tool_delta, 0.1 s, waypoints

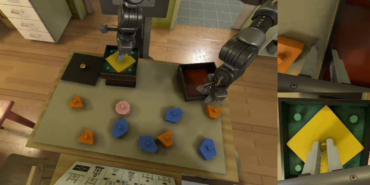R -81 550 468, -26 97 -4, -17 0 99, 13. L 325 653 316, 0 100 0, -11 0 99, 22. Base. Camera 696, 1 89 46, 100 -1 0

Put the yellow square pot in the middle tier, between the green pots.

R497500512500499500497 L500500501500500500500 B500500500
